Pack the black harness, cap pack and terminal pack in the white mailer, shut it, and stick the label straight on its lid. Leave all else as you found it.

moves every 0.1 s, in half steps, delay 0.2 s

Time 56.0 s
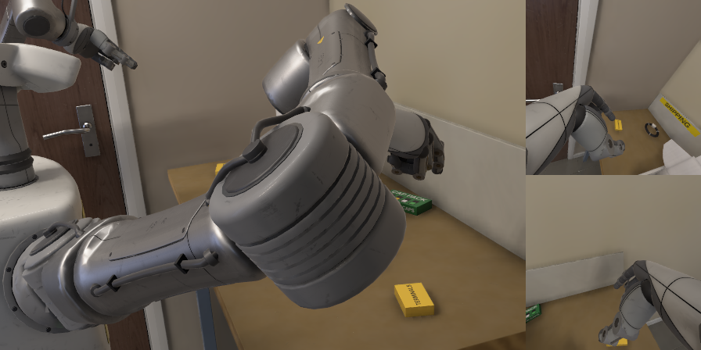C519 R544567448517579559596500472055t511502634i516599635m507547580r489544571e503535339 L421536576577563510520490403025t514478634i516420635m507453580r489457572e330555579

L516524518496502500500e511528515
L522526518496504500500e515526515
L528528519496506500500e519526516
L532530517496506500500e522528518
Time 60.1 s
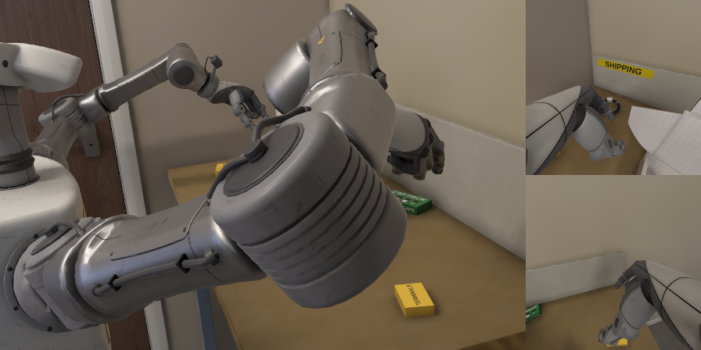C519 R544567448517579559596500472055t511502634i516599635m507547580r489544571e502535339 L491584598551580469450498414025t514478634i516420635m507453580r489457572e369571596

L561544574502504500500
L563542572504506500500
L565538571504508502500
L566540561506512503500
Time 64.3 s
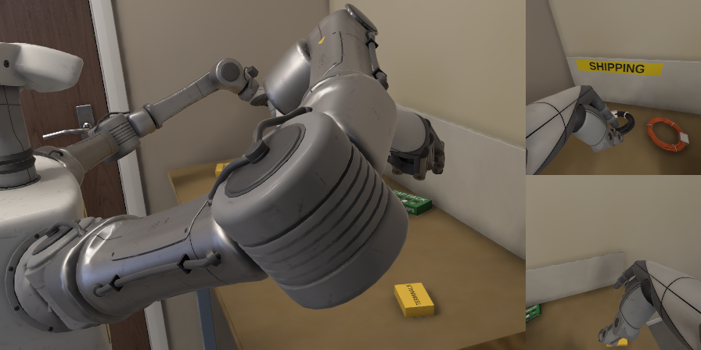C519 R544567448517579559596500472055t511502634i516599635m507547580r489544571e502535339 L508592620537584461426501433003t516465635i517438637m507452568r489454560e393583597

L410462451500524502500t502480493
L412460451500522502500t502480493
L412460449500522502500t502480493
L415462444500522502500t502480493
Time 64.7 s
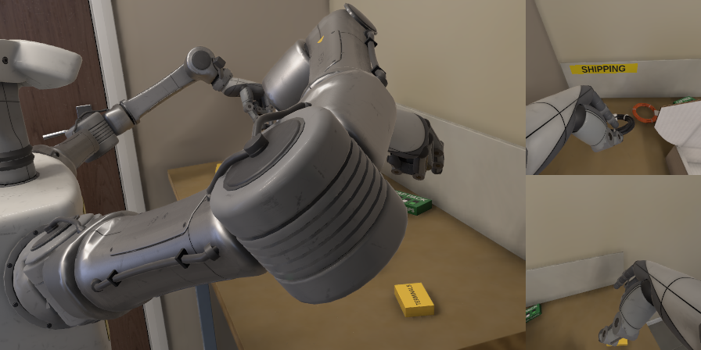C519 R543567448517579559596500472055t511502634i516599635m507547580r489544571e502534339 L492585612529585457416501446003t516464635i517438637m507451568r489453560e381581598

L422462438500524502500t502480493
L435464425500526502500t502480493
L452468413500528502500t502480493
L475476403500530502500t502480493
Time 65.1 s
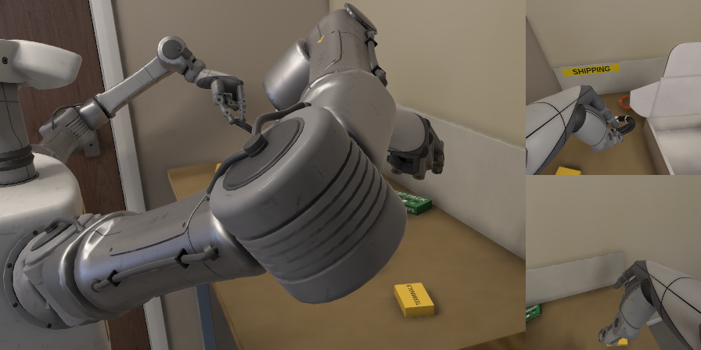C519 R543566448517579559596500472055t511502634i516599635m507547580r489544571e502534339 L474577600522586454409501459003t516464635i517438637m507451568r489453560e367577596

L498482397500532502500t502480493
L520490395498532502500t502480493
L536496397498530500500t502480493
L546500400498528500500t502480493
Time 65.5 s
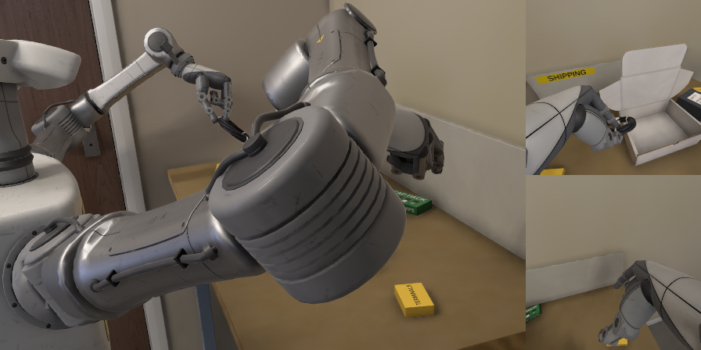C519 R543566448517579559596500472055t511502634i516599635m507547580r489544571e502534339 L468572581511587452402500479003t516464634i517438637m507452568r489453560e366576596

L550504400500526500500t502480493
L550510402500526500500t502480493
L547514408498524500500t502480493
L537520429498520498500t502480493
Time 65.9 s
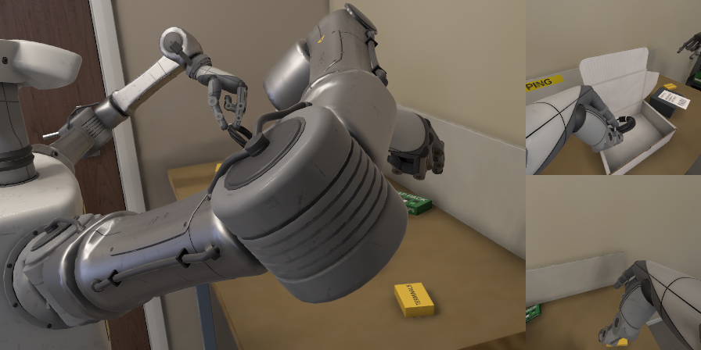C519 R544567448517579559596500472055t511502634i516599635m507547580r489544571e503534339 L476573560500587450400500499003t516464634i517438637m507451568r489453560e382579598

L523524454498514498500t502480493
L510516477t502480493
Lt502480493
Lt502480493
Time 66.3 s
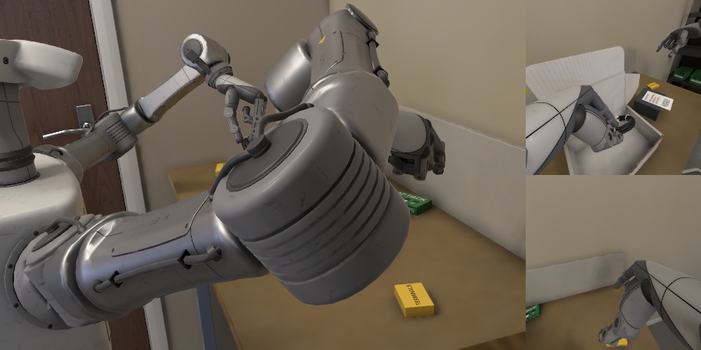C519 R544567448517579559596500472055t511502634i516599635m507547580r489544571e502534339 L484577545493587450401500514003t516464634i517438637m507451568r489453560e396584597

Lt502480494
Lt502480493
Lt502480493
L498498500t502479493
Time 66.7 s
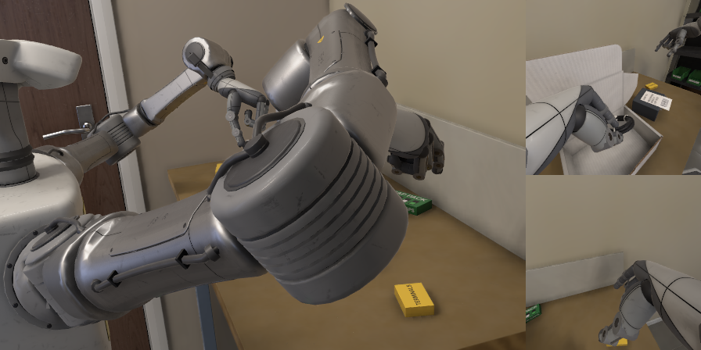C519 R544566448517579559596500472055t511502634i516599635m507547580r489544571e502534339 L484578544493586450401500514003t516464635i517438637m507452568r489453560e397584596

L498498502t502480493
Lt502480493
Lt502480493
Lt502480493
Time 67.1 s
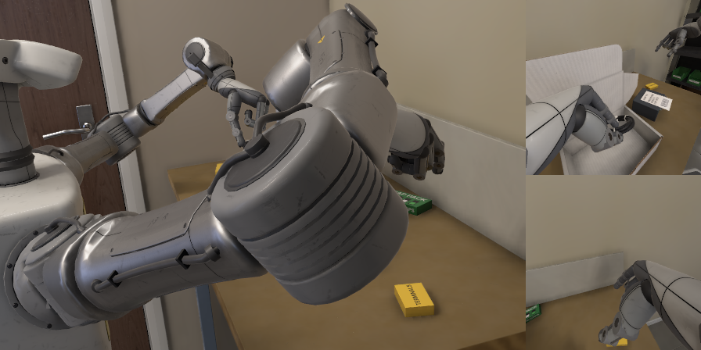C519 R544567448517579559596500472055t511502634i516599635m507547580r489544571e502534339 L484578545493586450401500514003t516464635i517438637m507451568r489453560e397584596

Lt502480493
Lt502480493
Lt502480493
Lt502480493
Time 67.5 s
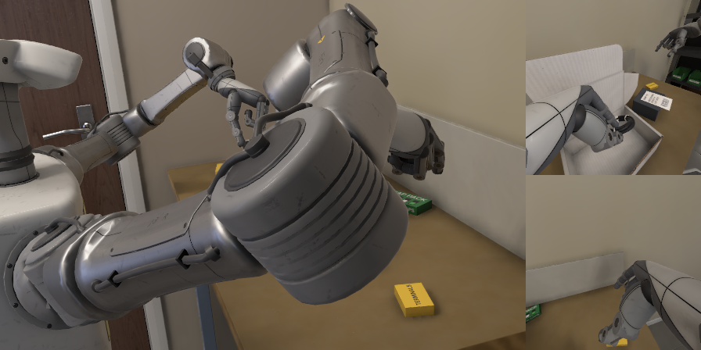C519 R544567448517579559596500472055t511502634i516599635m507547580r489544571e502534339 L484578545493586450401500514003t516464634i517438637m507451568r489453560e397584596

Lt502480493
L498506498t502480493
L498530498t502480493
L498556498t502480493
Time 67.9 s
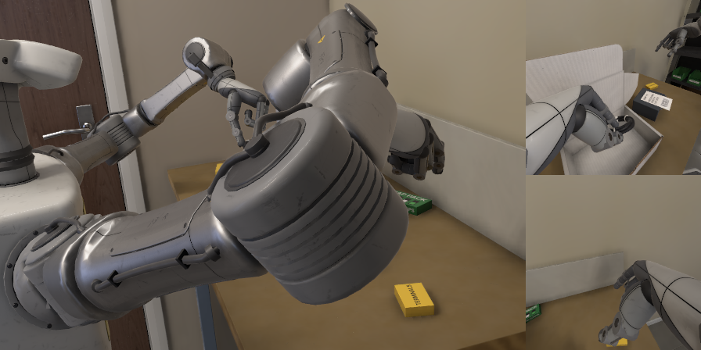C519 R544567448517579559596500472055t511502634i516599635m507547580r489544571e502534339 L484578545493586450401500514003t516464634i517438637m507451568r489453560e397584596

L496574500t502480493
L496580500t502480493
L498574500t502480493
L498564498t502480493
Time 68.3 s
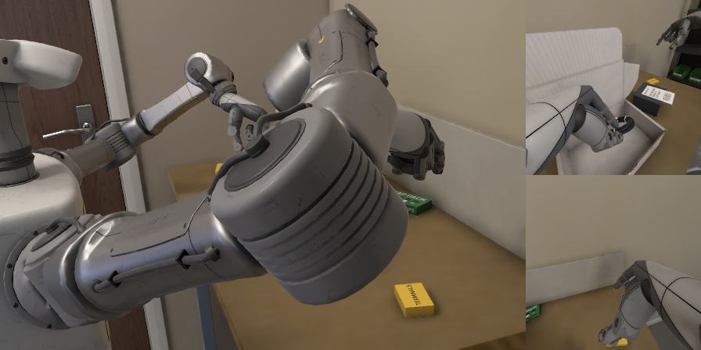C519 R544567448517579559596500472055t511502634i516599635m507547580r489544571e502534339 L484588544493586450401500514003t516464634i517438637m507451568r489453560e394590596

L498556498t502480493
L498552500t502480494
L498550500t502480493
L498550498t502480493
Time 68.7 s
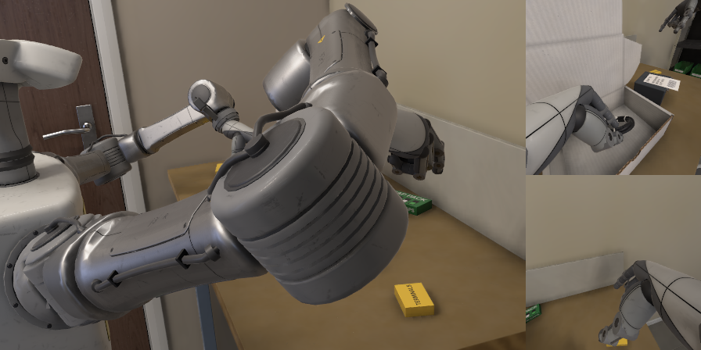C519 R544567448517579559596500472055t511502634i516599635m507547580r489544571e502534339 L484603544493586450401500514003t516464634i517438637m507452568r489453560e389599595

L498548498t502479493
L498544500t502479493
L498534500t502479493
L498524500t502479493
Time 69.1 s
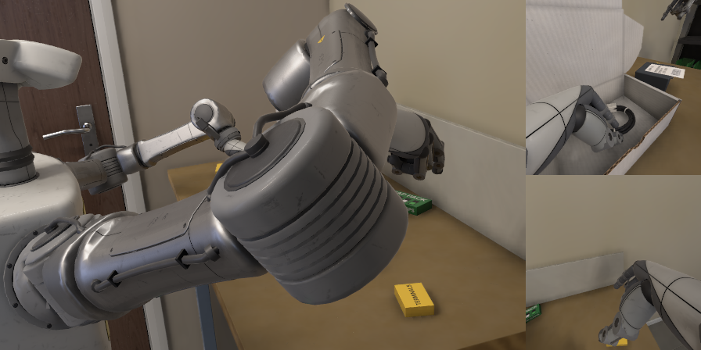C519 R544567448517579559596500472055t511502634i516599635m507547580r489544571e502534339 L484614544493586450401500514003t516465635i517438637m507452568r489453560e387604594

L500512500502500500500t502479493
Lt502479493
Lt502479493
Lt502479493
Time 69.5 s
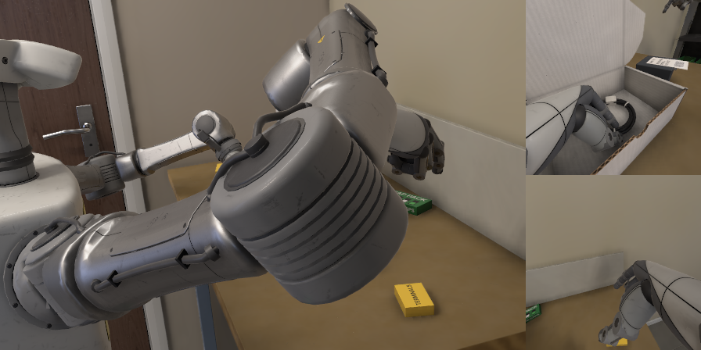C519 R544566448517579559596500472055t511502634i516599635m507547580r489544571e502534339 L484620544493586450401500514003t516465635i517439637m507452568r489453560e386607593

R499500508498498500500t500501500i500499500 Lt502480494i503520492
R507508533492490497500 Lt501488496i502511495m500500502r500502503
R514516562486482495500 Lt500501499i500495499m500503506r500503507
R520524584481476492500 Lt499507499i499487499m500500508r500501508
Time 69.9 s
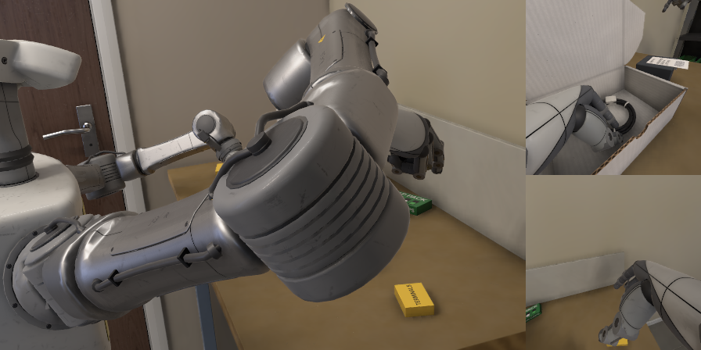C519 R544567449517579558596500473054t511502634i516599635m507547580r489544571e503534340 L484620544493587451401500514004t516466635i517439637m507452568r489453560e386607593

R521526594479472492500 Lt499508499i499487499m500501506r500502507
R521526598477470490500 Lt499507500r500501505
R521526598477470490500e545490599 L498490498t500503500i500496500m500500502
R521526598479470490500 L500472498m500500502
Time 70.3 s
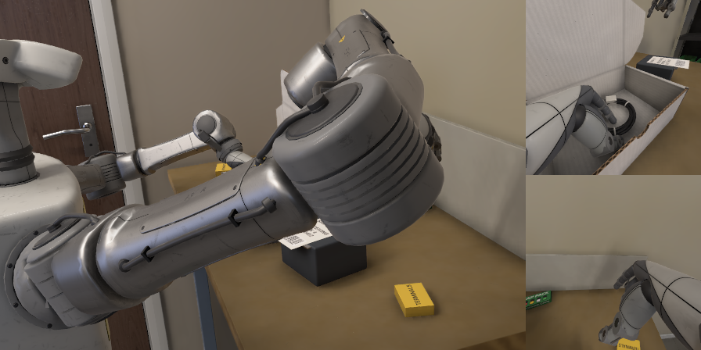C519 R548572467511587549599492492054t511503634i516599635m507547580r489544571e513532354 L484620545493587451401500514016t515472634i517427635m507453576r489456569e386607593

R523526599479470490500 L504450500i500501500m500500502
R523528599479470490500 L510430501m500500502
R523528599479470490500 L512416505m500500502
R523528599479470490500 L508408517498496500500t500499500
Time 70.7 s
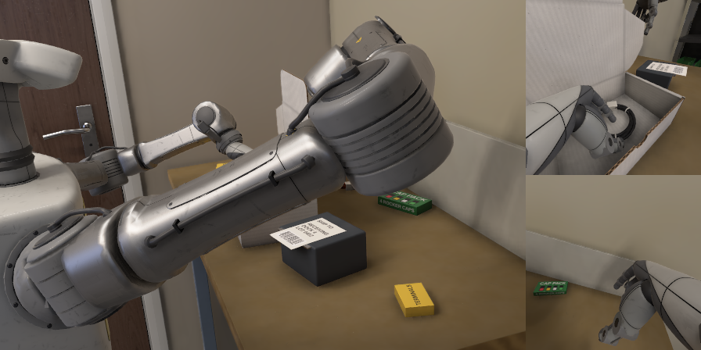C519 R554579490507594533597486519054t511503634i516599635m507547580r489544571e523531380 L486611545493587450401500514018t515474634i517425635m507453578r489457571e389603594

R521526598479470490500 L502414538496490498500
R521526598479472490500 L490434565494482495500
R521528598479472490500 L482454587492478497500
R520528600479470490500 L477466596490476497500
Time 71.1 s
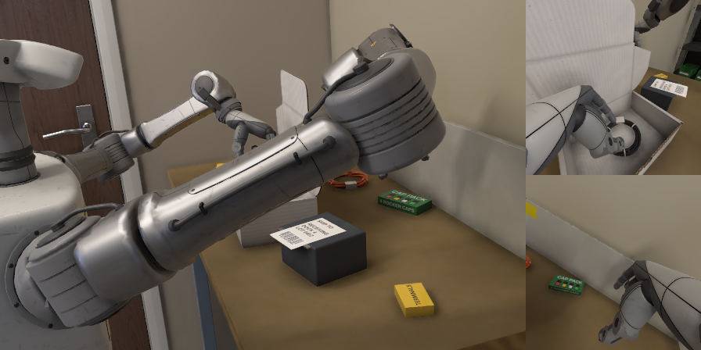C519 R558585508507598520591486539054t511503634i516599635m507547580r489544571e526534397 L487595551496586449400501509017t515473634i517425635m507453580r489457571e392595596

R521528598479470490500 L479470596492474497500
R521530598481470490500 L479470596494472497500
R521534596481470490500 L483464593494470497500
R521546592481472490500 L497456588494470499500
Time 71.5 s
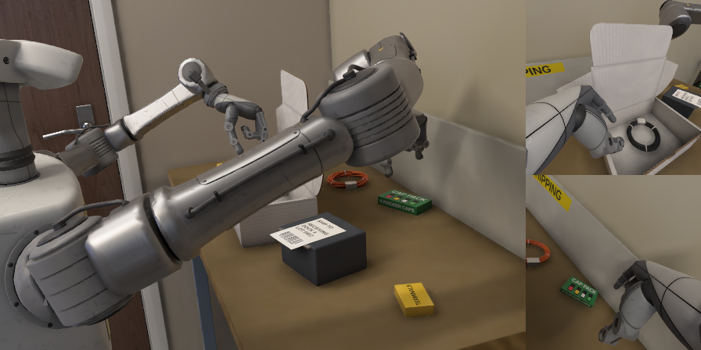C519 R563592529510599505580489559054t511503634i516599635m507547580r489544571e526540420 L483588571508582444400503491017t515473634i517425635m507453580r489457571e381592597

R518558580483476490500 L516452584496470502500
R513562552491484493500 L532452581498472502500
R506550523496492496500 L541454578498474502500
R502528502 L545456577498476502500
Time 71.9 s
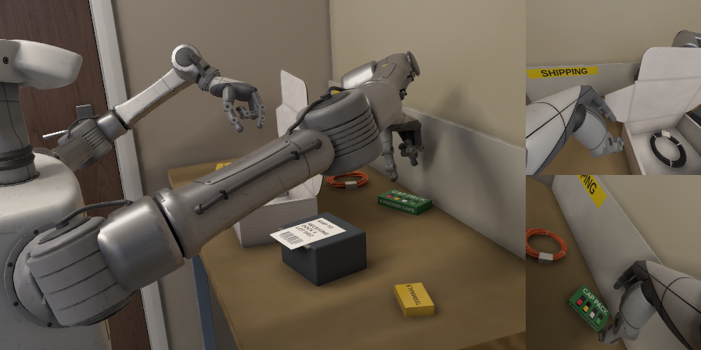C519 R567602547515599493566495575054t511503634i516599635m507547580r489544571e521551444 L485579591520580443405502470017t515473634i517425635m507453580r489457571e378586597

R500506498 L543458571498476500500
L537468556500480500500
L526478539502486500500
L514488517
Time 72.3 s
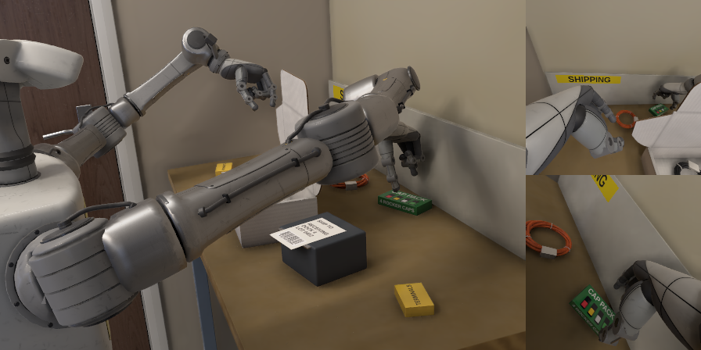C519 R568608549516598492565495576054t511503634i516599635m507547580r489544571e520556449 L494571607528578445411500454017t515473634i517425635m507453580r489457571e388579597

hold
hold
L500498496
hold
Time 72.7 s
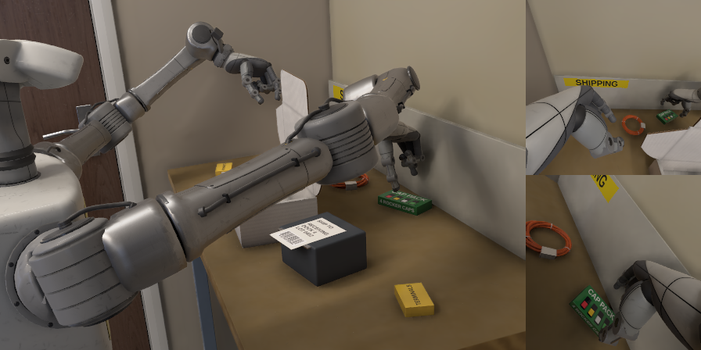C519 R568608549517598493565495576054t511503634i516599635m507547580r489544571e520556449 L496569612530579446413500451017t515473634i517425635m507453580r489457571e392576597

R498498496
L501498494
L501496494
hold
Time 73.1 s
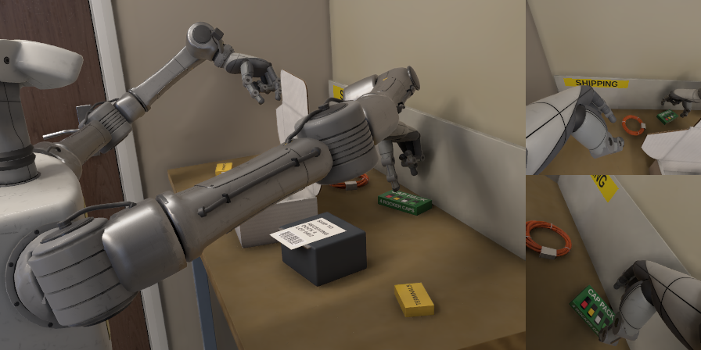C519 R567608549517598493565495576054t511503634i516599635m507547580r489544571e520556449 L497569611531579447413500451017t515473634i517425635m507453580r489457571e393576597

hold
hold
R498518496t500503500i500497500
R500536496t501505500i500495500
R500544496t501505500i500495500
